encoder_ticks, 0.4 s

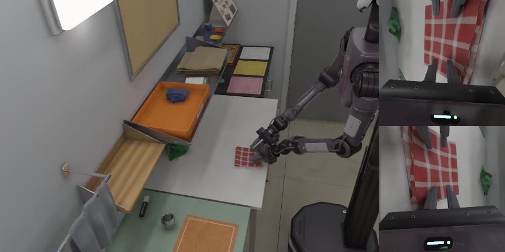R joints 14 23 -56 62 1 0 -41, 522 -68 29, 66 48 -58, 63 6 77, 19. L joints 2 1 -41 60 28 -15 -64, 509 34 27, 78 -6 -63, -63 -7 -77, 19. Torso joints 944. Base. Camera 371 1442 1324, 27 -76 -59, -96 -27 -8
2205,2308,1416,2749,2054,2048,1585,19,2073,2054,1576,2727,2361,1878,1317,19,944,0,0,2048

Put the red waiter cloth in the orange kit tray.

2121,2324,1417,2833,2139,1997,1570,20,2015,2110,1558,2810,2340,1873,1306,20,944,0,0,2048
